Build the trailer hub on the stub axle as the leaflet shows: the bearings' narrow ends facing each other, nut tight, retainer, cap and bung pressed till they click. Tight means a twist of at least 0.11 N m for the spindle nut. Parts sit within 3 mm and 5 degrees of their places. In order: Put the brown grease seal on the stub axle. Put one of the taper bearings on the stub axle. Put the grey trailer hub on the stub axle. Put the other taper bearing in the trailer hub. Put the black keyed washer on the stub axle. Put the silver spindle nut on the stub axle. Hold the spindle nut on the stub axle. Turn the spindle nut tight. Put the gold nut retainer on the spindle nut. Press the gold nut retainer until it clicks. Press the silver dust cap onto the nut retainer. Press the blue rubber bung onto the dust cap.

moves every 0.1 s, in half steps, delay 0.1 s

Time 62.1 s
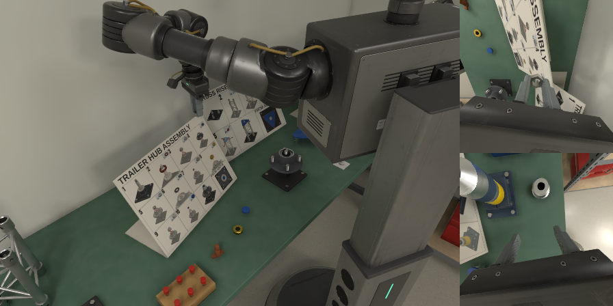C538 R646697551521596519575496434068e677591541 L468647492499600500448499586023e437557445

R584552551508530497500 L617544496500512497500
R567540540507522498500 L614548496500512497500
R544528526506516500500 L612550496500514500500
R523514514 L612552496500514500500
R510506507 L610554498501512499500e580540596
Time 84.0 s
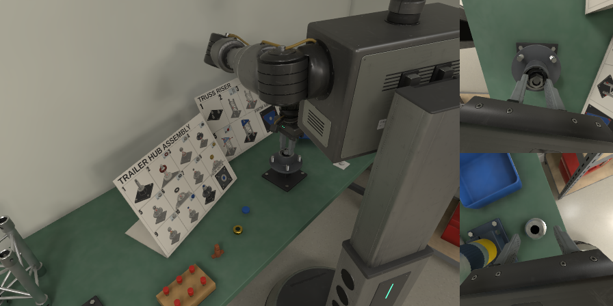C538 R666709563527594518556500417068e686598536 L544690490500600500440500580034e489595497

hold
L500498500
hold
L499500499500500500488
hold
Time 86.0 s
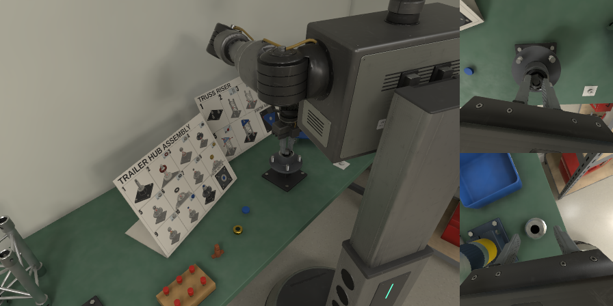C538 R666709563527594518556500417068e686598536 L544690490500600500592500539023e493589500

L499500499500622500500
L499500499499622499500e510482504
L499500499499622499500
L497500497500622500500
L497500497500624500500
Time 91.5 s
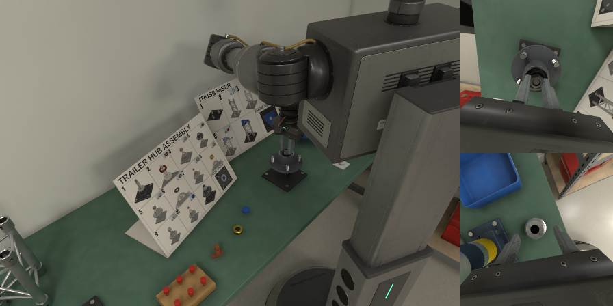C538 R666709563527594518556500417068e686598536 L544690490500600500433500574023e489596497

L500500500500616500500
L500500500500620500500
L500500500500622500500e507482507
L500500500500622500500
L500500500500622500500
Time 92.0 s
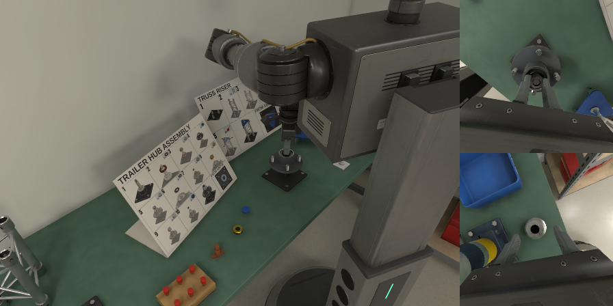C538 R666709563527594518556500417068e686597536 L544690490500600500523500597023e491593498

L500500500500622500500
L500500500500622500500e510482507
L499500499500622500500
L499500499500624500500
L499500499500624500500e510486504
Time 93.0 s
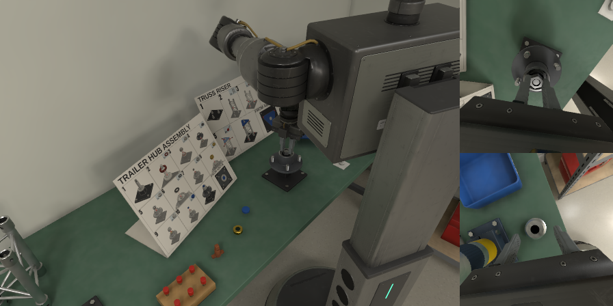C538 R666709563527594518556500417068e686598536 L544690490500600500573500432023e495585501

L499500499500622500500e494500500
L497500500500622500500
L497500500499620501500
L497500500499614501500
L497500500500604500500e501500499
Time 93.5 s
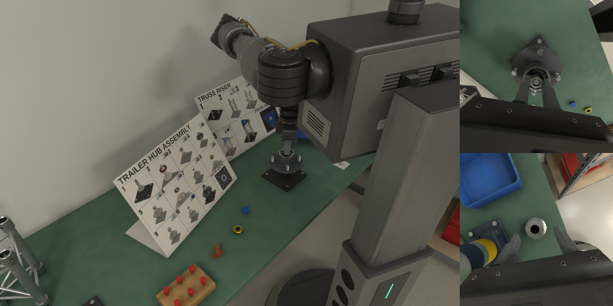C538 R666709563527594518556500417068e686598536 L544690490500600500479500402023e496584501

L497500500500584500500e487512496
L497500500500570500500
L497500500500564500500
L497500500500560500500
L497500500500540500500
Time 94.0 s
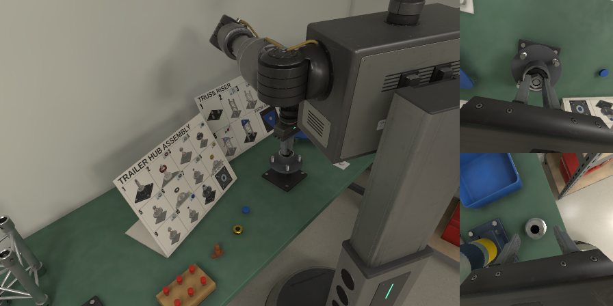C538 R666709563527594518556500417068e686598536 L544690490500600500423500436024e496585501

hold
hold
L500500497
hold
L500500497499502501511
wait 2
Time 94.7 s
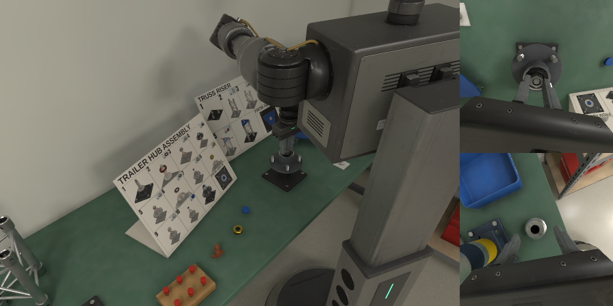C538 R666709563527594518556500417068e686598536 L544690490500600500416500445025e496584501

L499500499500502500500
L500500500
hold
L500500500500476500500
L500500500500432500500
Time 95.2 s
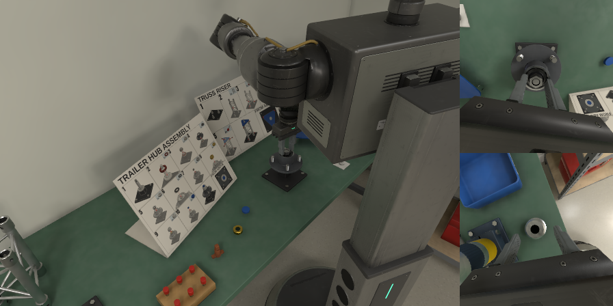C538 R666709563527594518556500417068e686598536 L544690490500600500416500445036e496584501

L500500500500398500500
L500500500500392500500
L496490502500412500500
L492474503501444499500
L470470508504466496500e457470487
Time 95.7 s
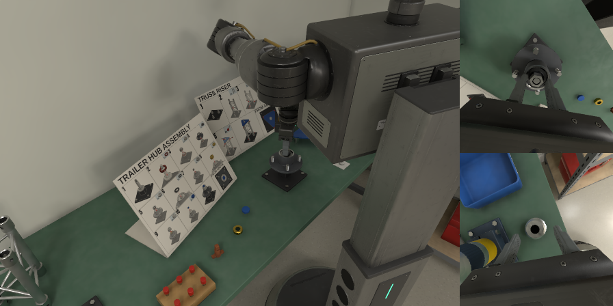C538 R666709563527594518556500417068e686598536 L543689490500600500476500403036e493587500

L438480513504468493500
L412492507503464491500
L405500489503462491500
L412500462505462491500
L425500434505460491500
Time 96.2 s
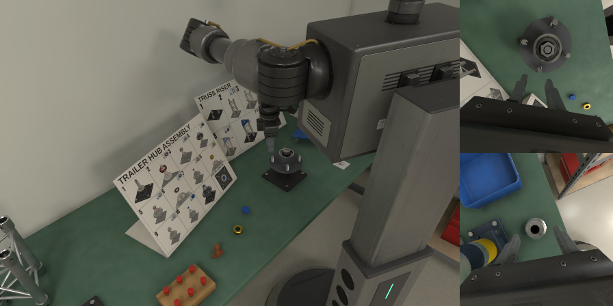C538 R666709563527594518556500417068e686598536 L526686490506600503506503400036e474583491

L436500416504460490500e396534403
L442504411503460491500e400540396
L443510409503462491500
L447518408504462493500
L454528406505460491514
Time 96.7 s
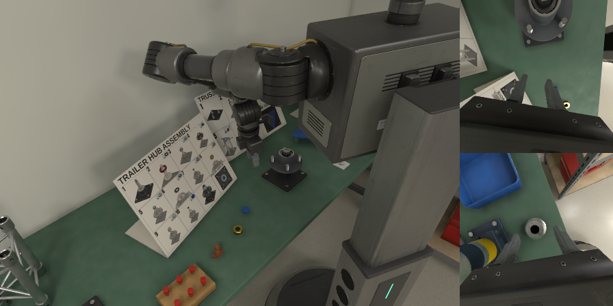C538 R666709563527594518556500417068e686598536 L511687470511599510539505408036e449590468

L463536406505460491500
L468544403504460490500
L473548404503462491500
L473550404503462491500
L474550406505460491500
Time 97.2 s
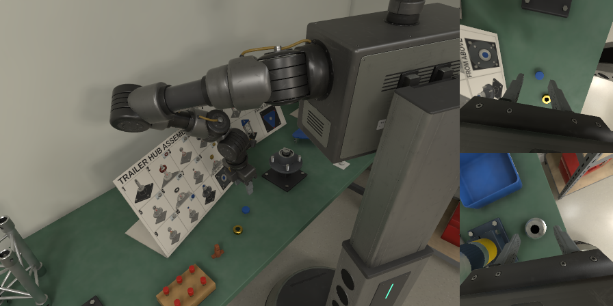C538 R666709563527594518556500417068e686598536 L502697447514598517568503427050e434602428

L473550407505460491500e503500353
L471548411507464493500
L476540430507470493500
L483530448506478494500
L489518471503486497500
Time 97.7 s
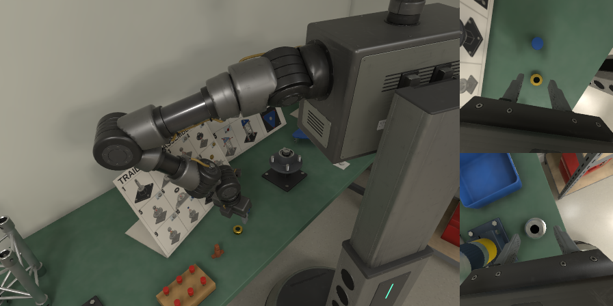C538 R666709563527594519556500417068e686598536 L496708425513596524587501451050e434604395

L497510486501492499500
L498504496
L501502499
hold
hold
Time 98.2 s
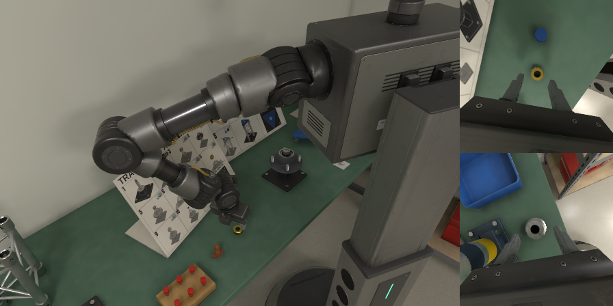C538 R666709563527594518556500417068e686598536 L495710422513596526589500455050e434604393

hold
L503508503500508500500
L504516504500514500500
L507524507501520499500
L507528507501524499500
L506528506500520500500
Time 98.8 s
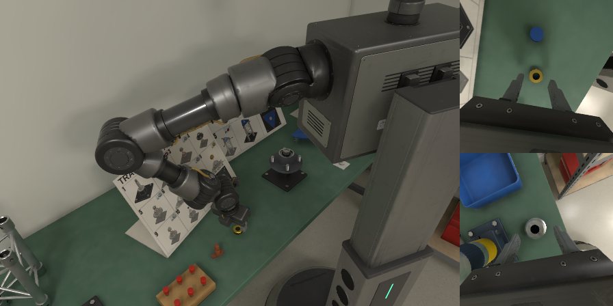C538 R666709563527594518556500417068e686598536 L496714423516596525584500446050e435606394

L504526507500512500500
L503524506500506500500
L504520504500502500473
L503514503
L501508501
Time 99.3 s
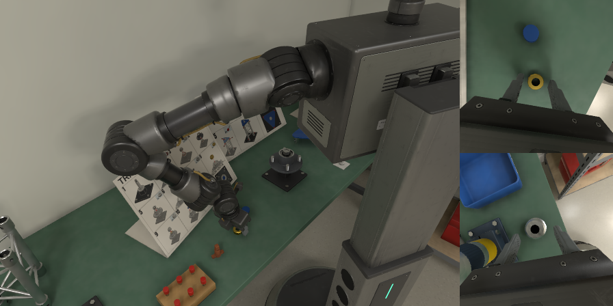C538 R666709563527594518556500417068e686598536 L497720425518596524580500439043e436611398

L501504501
hold
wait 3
L503482506500496500500
L506462514500492500500
L516446538500486500500
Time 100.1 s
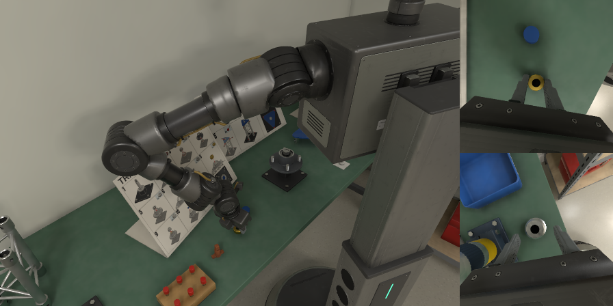C538 R666709563527594518556500417068e686598536 L498718425517596524581500441031e436611398

L527442562500482500500e494492530
R500500500 L534440580500480500500e494500552
L537440588499480499500
L540440591499478499500
L543442588500478500500
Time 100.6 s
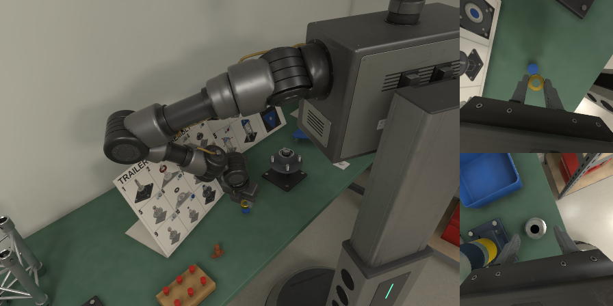C538 R666709563527594518556500417068e686598536 L505704442514595526589499454031e434609406

L544450584499480501500e525490702
L544458581499480501500e556464756
L543466580499480501500e599438781
L543472577497482503500e637428764
L547476578497482503500e663426729
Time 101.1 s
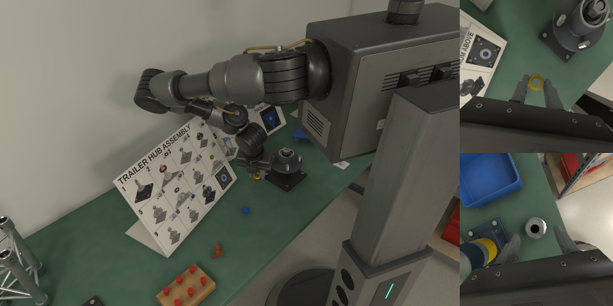C538 R666709563528594518556500417068e686598536 L516692462510595529595499470031e444604454

L553478581499480504500e674438683
L561478581500478503500e661454632
L572476578499478501500e641466593
L576474571499478501500e629466571
L580472561499478501500
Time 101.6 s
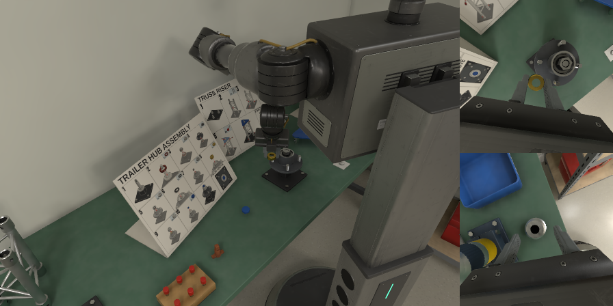C538 R666709563527594518556500417068e686598536 L531686482504596529599499487031e480591494

L573480545500482500500
L554494530500488500500
L530508515500492500500
L510510507
L500508500
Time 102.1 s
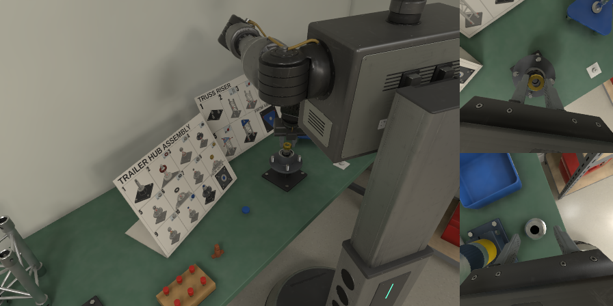C538 R666709563527594518556500417068e686598536 L545684491500596529600500499031e502586503

hold
hold
hold
hold
L499510499
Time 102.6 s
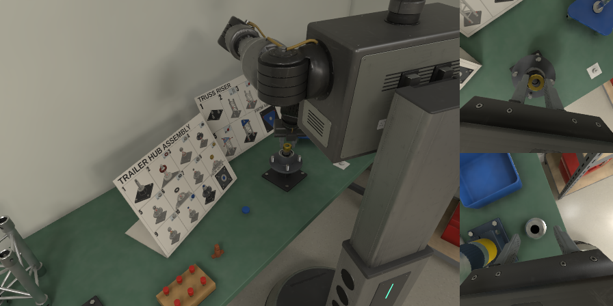C538 R666709563527594518556500417068e686598536 L545685491500596529600500499031e502587503

L497520497
L497524497
L499522499
L500520500
L501518501
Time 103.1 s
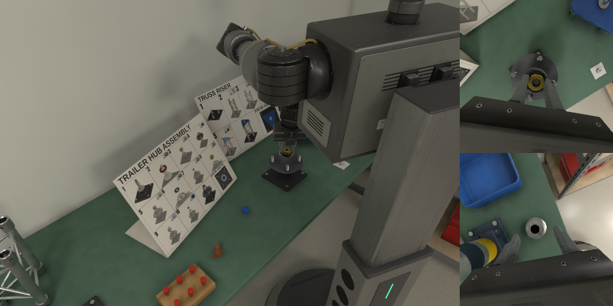C538 R666709563527594518556500417068e686598536 L544689491500596529600500499031e501591502

L500518503
L500522503
L501522501
hold
L501514501
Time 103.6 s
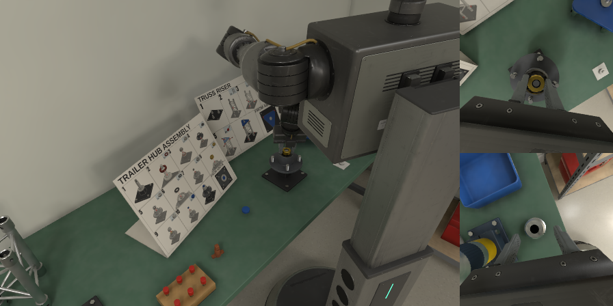C538 R666709563527594519556500417068e686598536 L544691491500595530600500499032e500593501

hold
hold
L500504500
L500498500
L500496500
hold
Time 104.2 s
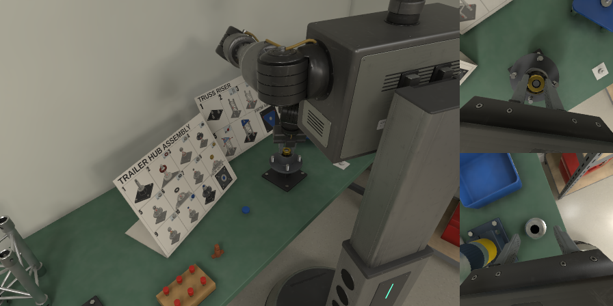C538 R666709563527594518556500417068e686598536 L544691491500596529600500499031e500593501

hold
hold
hold
R500506500500492500500 L500496500500500500513
R500510503500486500500
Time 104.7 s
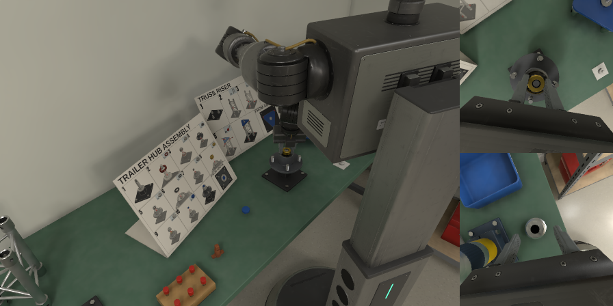C538 R666709563527594519556500417068e686597536 L544691491500596529600500499031e500593501

R501516501500484500500e507514493
R503520503500488500500e510520490 L500494500
R506526506 L501486499
R509530508 L501476499
R507528507 L499470499
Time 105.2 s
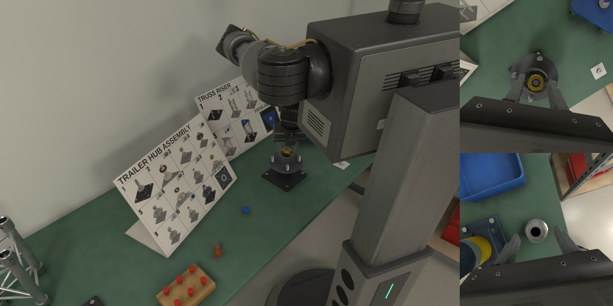C538 R667714564526594521564500423068e687601535 L544689491501596529600500499044e500592501

R506526506500498500469 L499474499
R503516503 L499484499
R501508501
hold
hold
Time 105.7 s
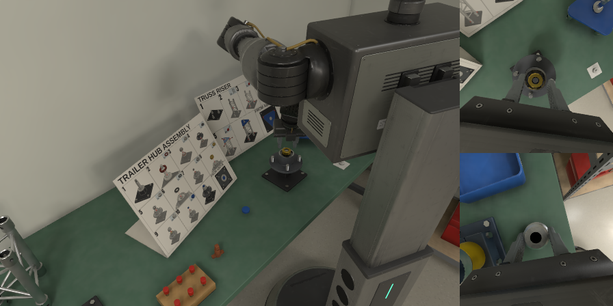C538 R668718565525594521565500424045e686604534 L544684491500596529600500499044e501587502

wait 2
R497484497500492500490 L480500495500504500500
R487468493500484500500 L457500487500508500500
R460460478501472499500 L431500470500512500500
R431466462501464499500 L417500454501516499500e387512453
R415472449500460500500 L411502440501518499500
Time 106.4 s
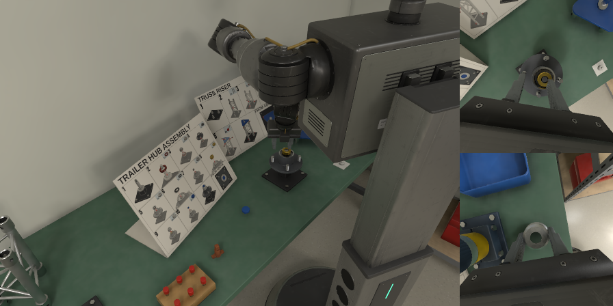C538 R665714564523594524572500431045e688601534 L537684488502596529600500494044e491588499

R411474448500460500500e471492516 L418502430500518500500
R411476448500458500500e462492519 L426510421500518500500
R413476449500458500500e452494521 L436520416500520500503
R418478449500460500500 L446534418500518500500
R418478449500464500500 L455544423500518500500
